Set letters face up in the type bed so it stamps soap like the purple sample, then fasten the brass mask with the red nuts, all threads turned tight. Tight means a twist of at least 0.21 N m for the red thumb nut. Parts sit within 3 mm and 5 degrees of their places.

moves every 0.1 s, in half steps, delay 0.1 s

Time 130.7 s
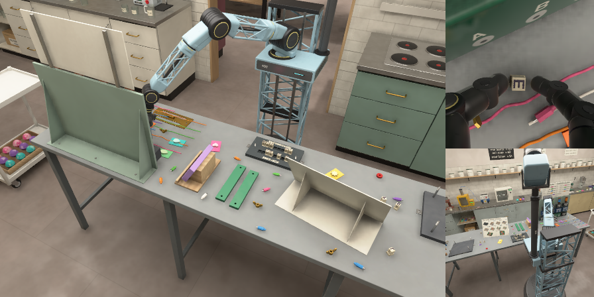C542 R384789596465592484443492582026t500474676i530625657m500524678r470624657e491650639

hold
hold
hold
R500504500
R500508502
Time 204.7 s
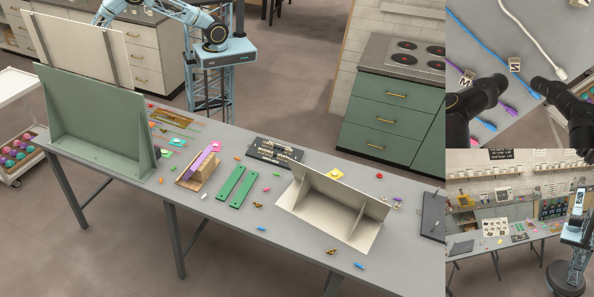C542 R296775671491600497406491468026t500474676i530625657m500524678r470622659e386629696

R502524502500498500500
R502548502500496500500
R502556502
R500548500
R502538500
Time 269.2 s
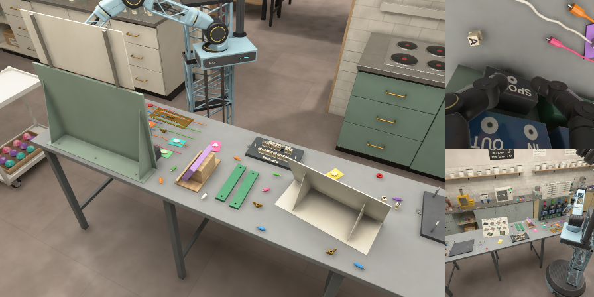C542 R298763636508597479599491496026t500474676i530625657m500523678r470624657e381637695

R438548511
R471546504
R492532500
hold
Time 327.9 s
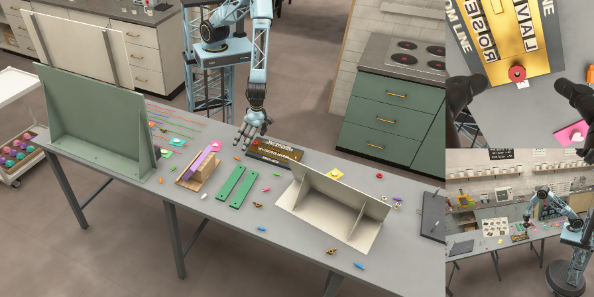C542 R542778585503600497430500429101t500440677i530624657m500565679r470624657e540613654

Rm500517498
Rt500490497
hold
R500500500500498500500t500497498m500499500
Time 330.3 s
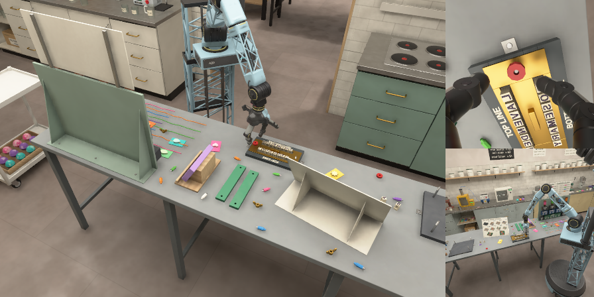C542 R543778587501600503567497574055t500451676i530624657m500530678r470624657e500614637

R496500499500408498500t500512500
R498502500500416498500t500512499
R498502498500436498500t500504500
R498500500500458498500t500506498i500499501m500490497r500498502
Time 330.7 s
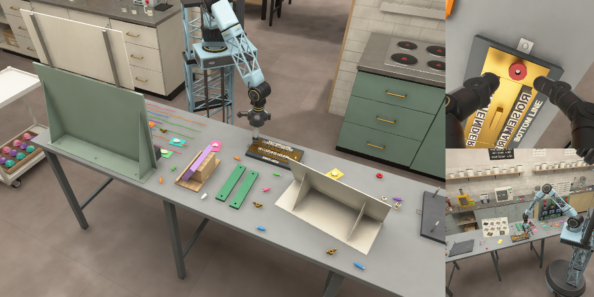C542 R542778586500600503506497600040t500464676i530624657m500527678r470624657e490617634

R500500500500478500500t500502500i500500499m500499500r500500499
Rt500505500m500501500
Ri500501499r500501499
Rt500503499m500497499
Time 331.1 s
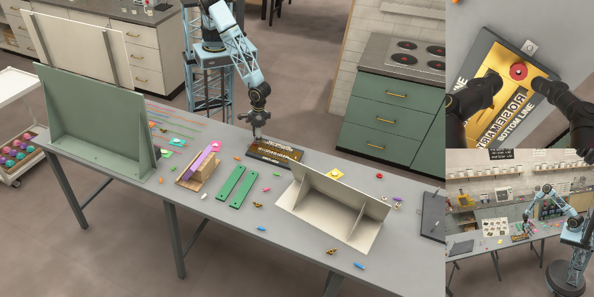C542 R542778586500600503492497600034t500467676i530621660m500525677r470623657e487619632

Rt500501500m500501500
R500510502t500502500i500504496
R500522502m500503501
R500530500
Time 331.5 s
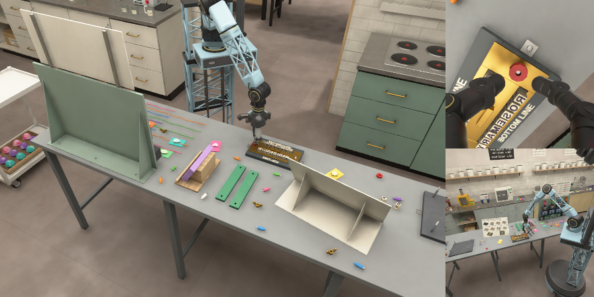C542 R542779586500600503492497600033t500470676i530622659m500526677r470625657e487619632

R498530500i500504496
R500524502
R500516500
hold
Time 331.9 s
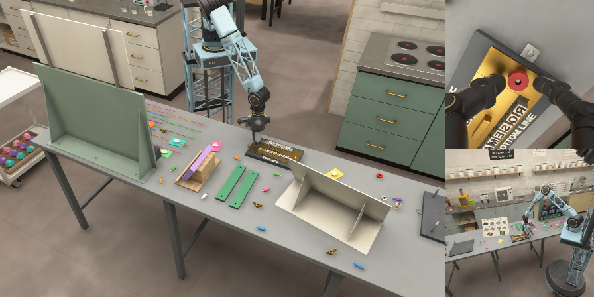C542 R542785586500600503492497600033t500471676i530622660m500527678r470625657e488623629

R500502500
hold
hold
Rt500514499m500490499r500502498
Rt500519495m500487496
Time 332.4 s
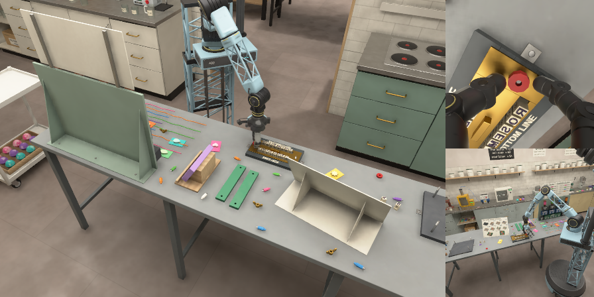C542 R542786586500600503492497600032t500471676i530622660m500527678r470625657e489624629

Rt500519495m500487496
Rt500521492m500487495
Rt500522491
Rt500522490
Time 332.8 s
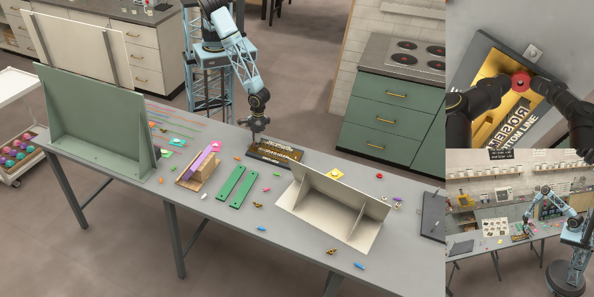C542 R542786586500600503493497600021t500478675i530622660m500523677r470626655e489624629

Rm500486495
Rm500485495
Rt500520491
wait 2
R501500506500522500500
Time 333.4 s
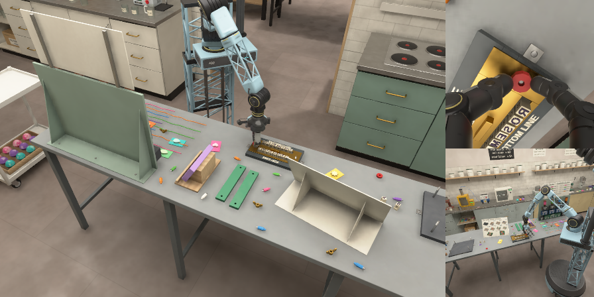C542 R542786585500600503493497600020t500480675i530622660m500523677r470626655e489624629

R501500506500548500500
R500500508500574500500
R500500508500594500500
R503500507502606500500e557480520
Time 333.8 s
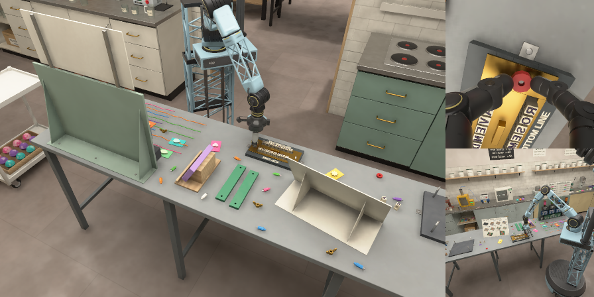C542 R542786586501600502525498597020t500480675i530622660m500523677r470626655e493622631

R505500507502610500500
R507500506500612500500
R509502506500612500500
R509502504500612500500
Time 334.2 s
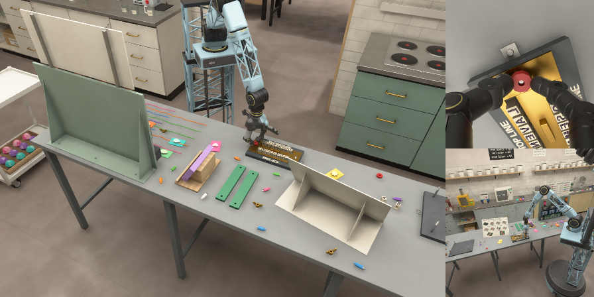C542 R541785586502600501587497549019t500481674i530622659m500523678r470626655e504618635

R510500502500612500500
R510500500500612500500
R509502498500612500500
R509502496500612500500
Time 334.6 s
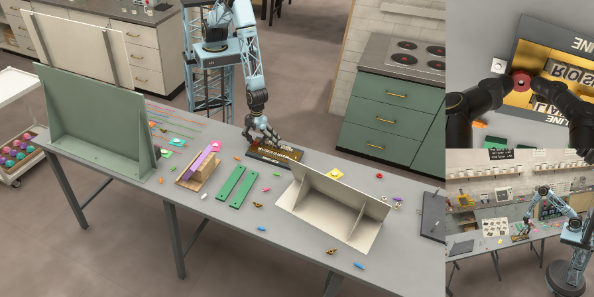C542 R542785587502600500595498468019t500481674i530622659m500523677r470626655e516616640

R509502496498610500500
R506502493498612500500
R504502493498612500500
R504502493498612500500
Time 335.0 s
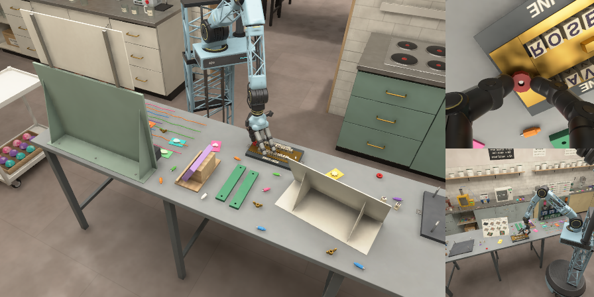C542 R542786587501600498541498409019t500481674i530622659m500523677r470626655e529616644

R502500492498612502500e573516530
R500500492500610502500e573520530
R498502491498608502500e566522526
R495504493498606502500e562526523
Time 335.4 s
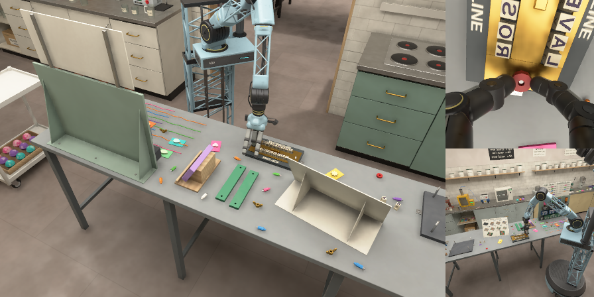C542 R543785587499600499460498408013t500485672i530622659m500522677r470626655e543619650

R497506495500602502500m500490497
R497508497500600502500i500505496m500492497
R497508497500598502500
R496508499500598502500i500505496
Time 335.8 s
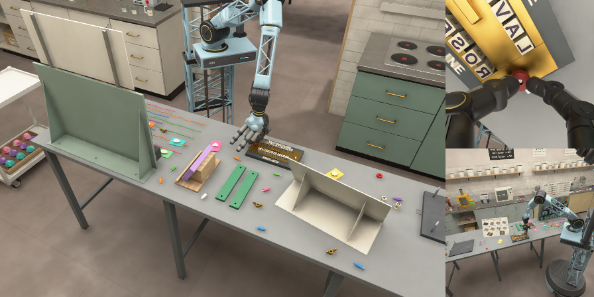C542 R542785586498600500408498462007t500488671i530623659m500518676r470626655e555623655

R496508499500598502500i500502498m500493498e553536519
R496508499500598502500e551538519
R498508502500596502500e545536518
R498508502500594500500e545540518
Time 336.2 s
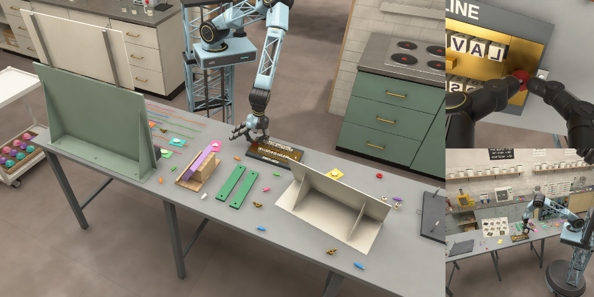C542 R542785586498600501406498533006t500488671i530626656m500518675r470626655e565630659

R498508502500592500500e549546521
R499508504502592500500e543542517
R501508504502592500500e534536513
R503508505500592500500e534536515
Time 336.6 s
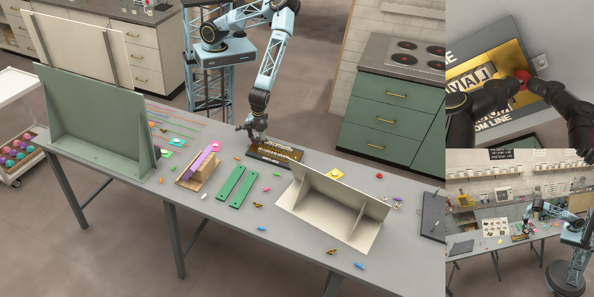C542 R542785586499600502448498586007t500488671i530624657m500519675r470626655e574638663

R503508505500590500500e537542518
R505506505502578500500e532538515
R505506503502562500500
R505508503500538500500
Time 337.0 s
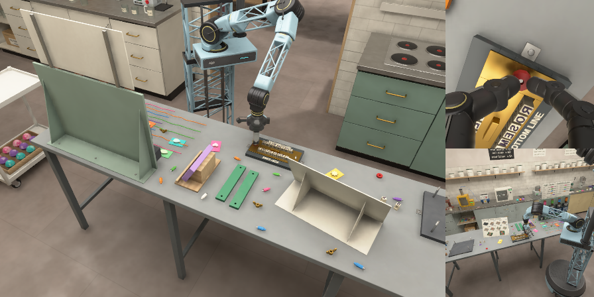C542 R541785586500600503510497599006t500488671i530624657m500518675r470626655e581645667

R505508503500516500500
hold
hold
R505506503t500507497m500495499
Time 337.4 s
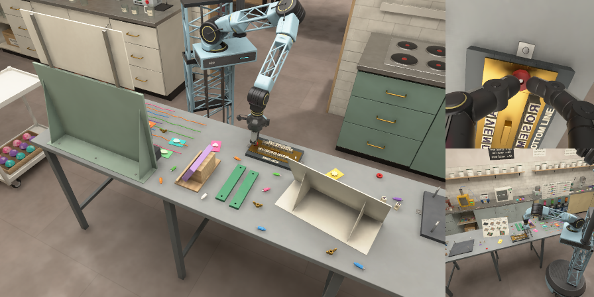C542 R541785586500600503528497596006t500488671i530624657m500518675r470626655e582646667

Rt500502499i500501499m500499500
R505504503t500499500i500501500m500501500
R505502503
R504498501t500499500m500502500
R502494500500498498500t500499500m500502500
R500490500500484498500t500496500m500504500
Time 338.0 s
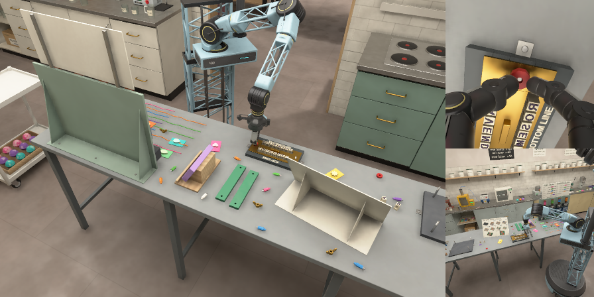C542 R542785586500600503527497596009t500487672i530624657m500519675r470626655e582646668

R498488502500466500500t500495500
R498490500500442500500t500490502m500505501r500499501e490482498
R498496500500424500500t500489503m500504502e485480495
R498500498500414500500t500490503m500504502
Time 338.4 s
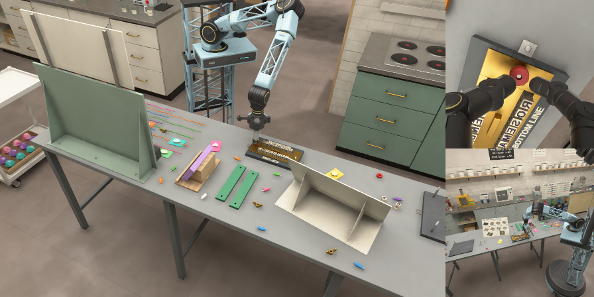C542 R542783586500600503503497600017t500482672i530625657m500523675r470626655e580642668

R500500500500410500500t500493503r500499501
R500498500500408500500t500495502m500502501e477472491
R500500500500410500500t500497501
R502500498500410500500
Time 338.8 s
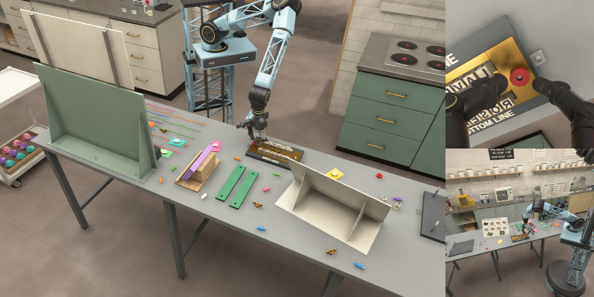C542 R542782586499600503440497580030t500472676i530625657m500526677r470625656e575637665

R500500498498410500500
R500500500498410500500e468472487
R500500500500408500500
R502498500500406500500
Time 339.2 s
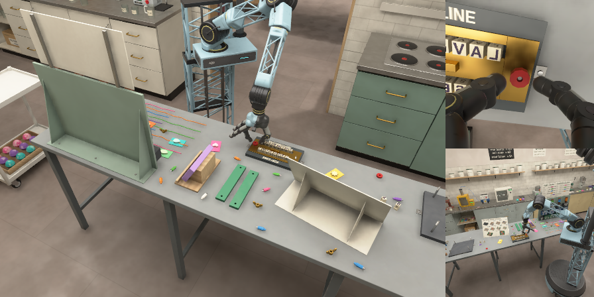C542 R542783586498600500403498524032t500471676i530625657m500527678r470625656e568630662

R498498500500406500500
R498498500500406500500e457472483
R502500498500406500500
R502500500500404500500
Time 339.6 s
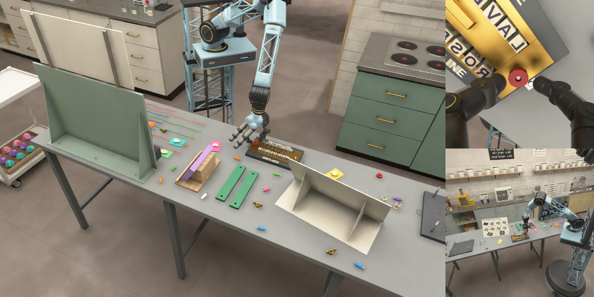C542 R542782586498600499411497455033t500471676i530625657m500527678r470625656e559624659

R500500502500402498500
R500500500500400498500
R500500500500400500500
R502498502500400500500e447484479
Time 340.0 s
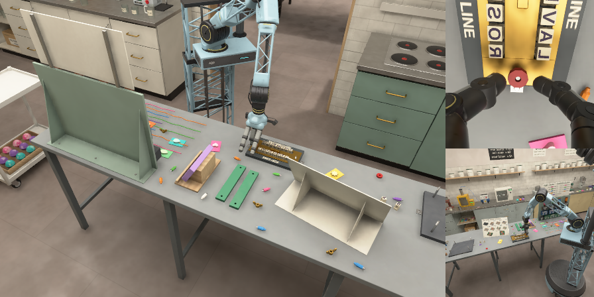C542 R542783586499600498465497406033t500471676i530625657m500527678r470625656e547618653

R500498502500398500500
R500500500500396498500
R500502502502396498500
R498500502500396500500
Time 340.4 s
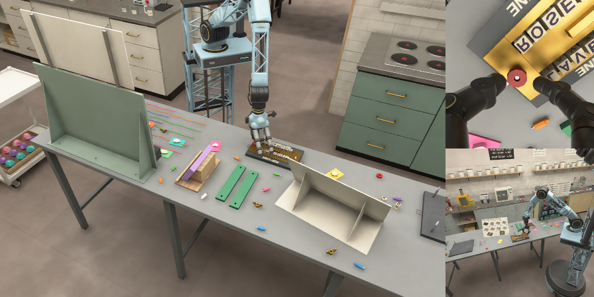C542 R543783586501600497540497409033t500471676i530625657m500527678r470625656e535615649

R500498502500398500500
R500498502500398498500
R498500500500396498500e448500477
R498500500500396500500
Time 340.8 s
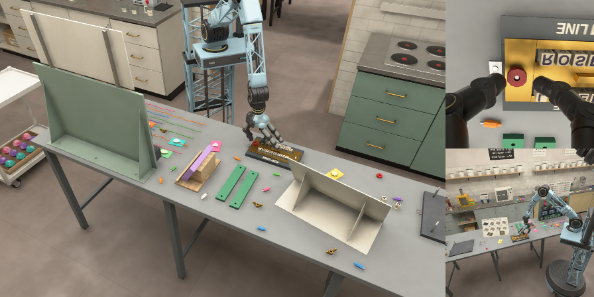C542 R543782586502600499593497464033t500471676i530625657m500527678r470625656e522614643

R500500502500398500500
R498500502502398500500
R496500499500396498500
R498500498500396498500
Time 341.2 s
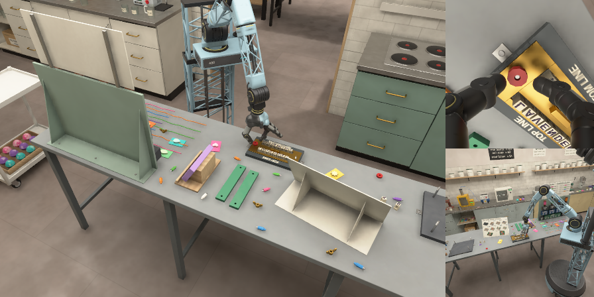C542 R542782586502600501592498540033t500471676i530625657m500527678r470625656e512615639

R500500500500402500500
R500502500500410500500
R500502500500424500500
R500504500500444498500
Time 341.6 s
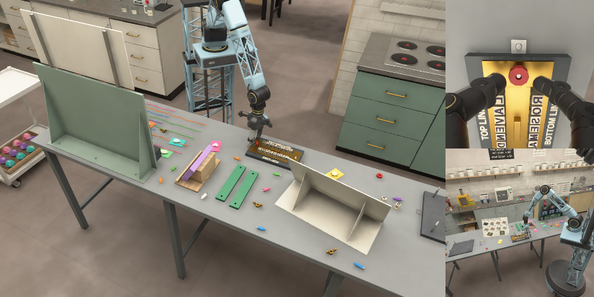C542 R542783586501600502540498592033t500471676i530625657m500527678r470625656e501617635

R500508502500466498500
R500512500500486500500
R500512500
R500512500
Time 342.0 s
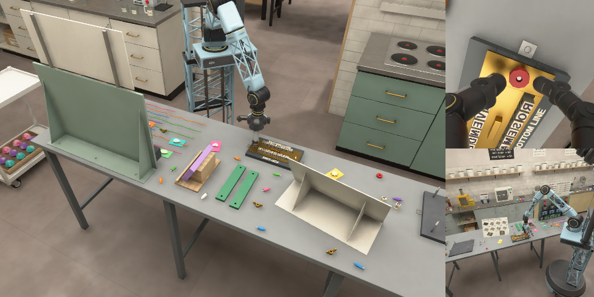C542 R542784586501600503512497599033t500471676i530625657m500527678r470625656e497619632

R500508500
R500504500
hold
hold
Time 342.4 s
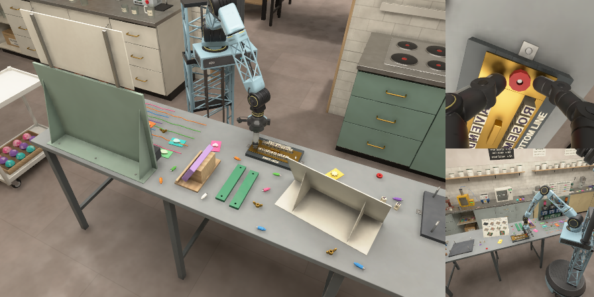C542 R542786586500600502512497599033t500471676i530625657m500527678r470625656e498620632

hold
Rt500514499i500501499m500492500r500501499
Rt500520495m500487496
Rt500520495m500487496
Rt500521492m500487495
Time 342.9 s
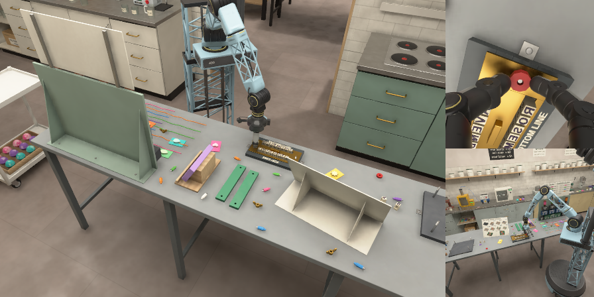C542 R542786586500600502512498599021t500478676i530626656m500523678r470626656e498620632

Rt500523490
hold
Rm500485495
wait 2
R503500507502520500500e515496507
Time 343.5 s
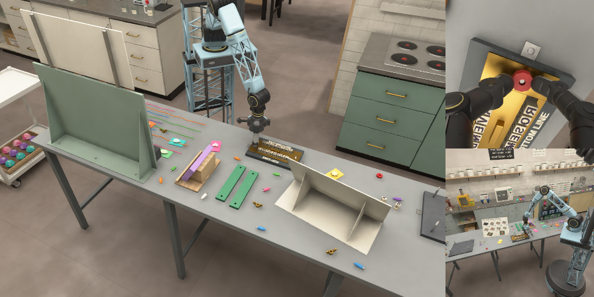C542 R542786585501600502512498599020t500481675i530626656m500524678r470626656e498620632

R503500507502546500500
R501500506500574500500
R501500506500596500500
R505500507500608500500
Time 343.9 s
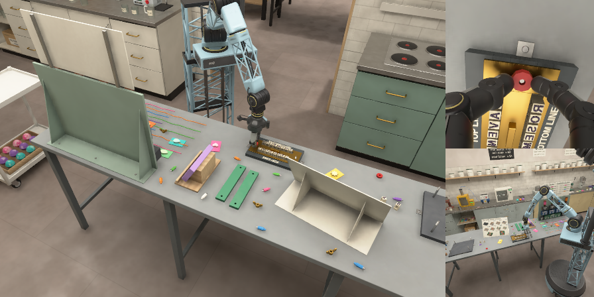C542 R542786585501600502542497590020t500481675i530626656m500524678r470626656e502619633

R507500508500610500500
R507500508502608500500
R507500506502608500500e561492521
R509500504500608500500
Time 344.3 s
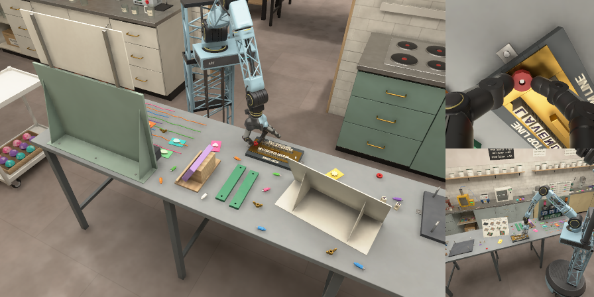C542 R541786586503600501595497532020t500481675i530626656m500524678r470626656e512617637

R510500502500608500500
R510500500500608500500
R511500498500608500500
R511500498498608502500
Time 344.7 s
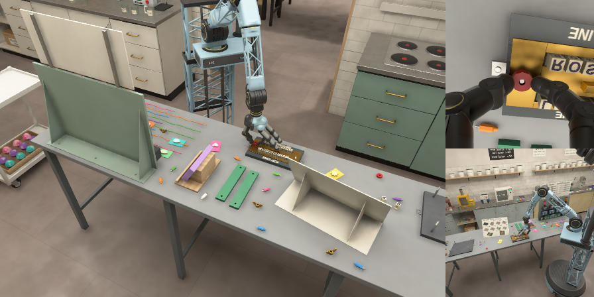C542 R541786586503600500589498454019t500481675i530626656m500524678r470626656e524616642

R507500495498610502500
R507500495498610500500
R506500493498608500500e568516529
R504500493498606500500
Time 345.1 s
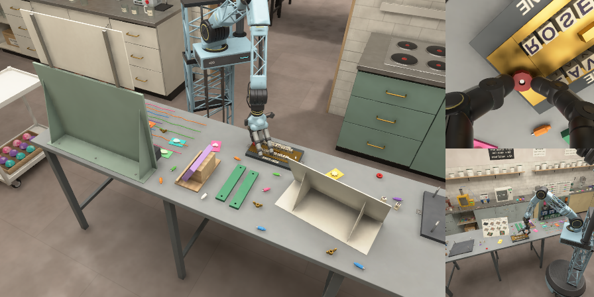C542 R542786587501600498527498404019t500481675i530626656m500524678r470626656e537617647

R504502493498604502500
R500502492500602502500
R500502492500600502500
R498502491498600502500
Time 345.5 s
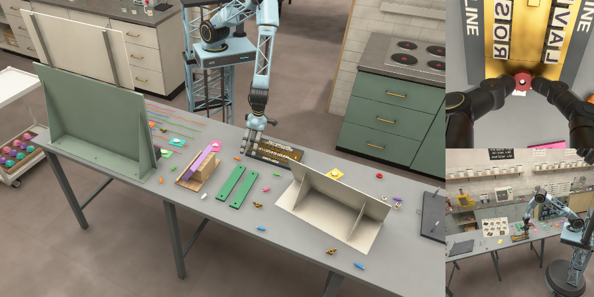C542 R542786587499600499452499412017t500484674i530626656m500524678r470626656e550621653

R497506495498600502500e558534525
R497506495498598502500m500489496
R498508498500596502500m500491497
R498508498500594502500
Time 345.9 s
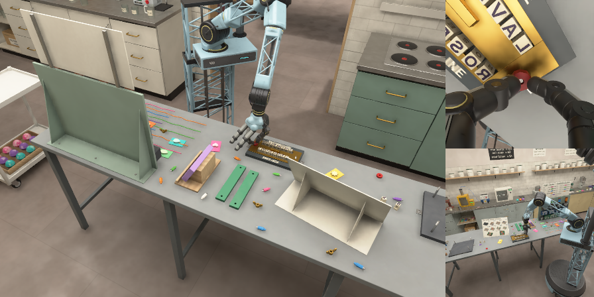C542 R542785586498600499406498467007t500489672i530626656m500519676r470626656e561627658

R497506497500594502500e547540518
R496508499500594502500e553548519
R498508500500594500500e551550519
R498506502500592500500e542544515
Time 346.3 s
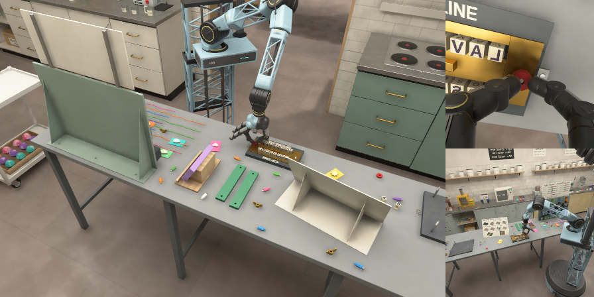C542 R542785586498600501407498536007t500489672i530626656m500520676r470626656e571634663

R498506502502590500500
R500508502502590500500
R501506504502590502500e526534512
R501506504500590500500
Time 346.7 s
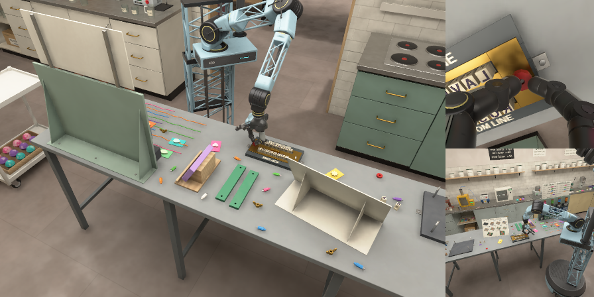C542 R542785586499600502450498587007t500490672i530626656m500520676r470626656e578641665

R503506505500590500500e524532511
R503506503502578500500e532542515
R505506503502562500500
R505506503500540500500e513520507
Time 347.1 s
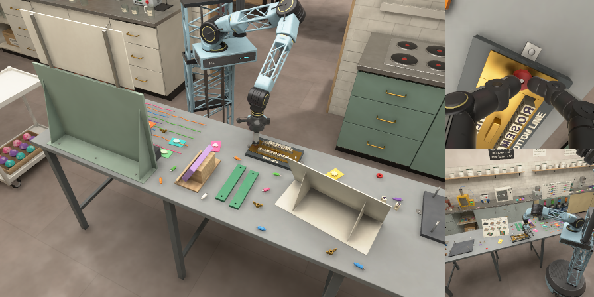C542 R541785586500600503512497599006t500490672i530626656m500520676r470626656e583648668

hold
hold
Rt500511495m500492498
Rt500505498m500496499
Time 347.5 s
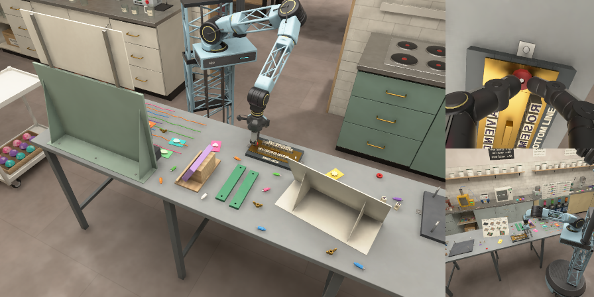C542 R541785586500600502529498596006t500489672i530626656m500519675r470626656e585650669

R507504504t500499500m500500501
R507502504m500501500
R504498501t500499500m500502500
R502494500500498498500t500499500m500503500
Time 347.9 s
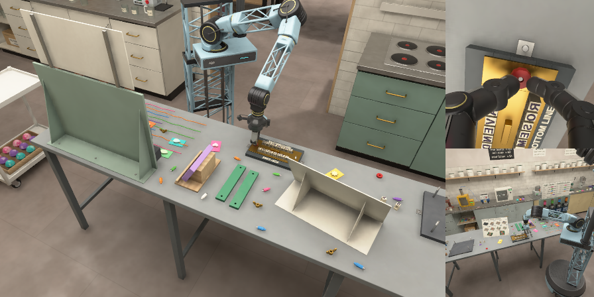C542 R542785586500600502529498596008t500488672i530626656m500519676r470626656e585650669

R500488500500484498500t500498500m500503500
R498484502500468500500t500492501m500506501e495486503
R498490502500444500500t500487502i500499501m500507501r500499501e492482500
R500498500500422500500t500487503m500506502e487482493
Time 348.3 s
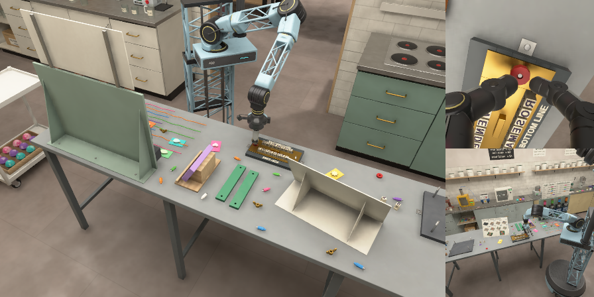C542 R542783586501600503512497599016t500484673i530626656m500523676r470626656e584648670

R498500498500412500500t500490503m500503502
R500500500500410500500t500493502
R500498500500410500500e481472494
R500498500500410500500
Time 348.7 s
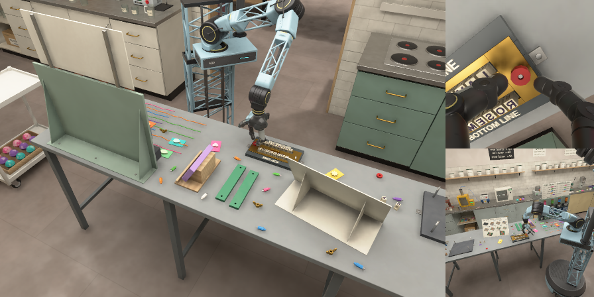C542 R542783586499600503449497586032t500472676i530625657m500528678r470625656e580643668

R502500500500410500500
R500500500498412500500e475470493
R498500502498412500500
R502500502500410500500
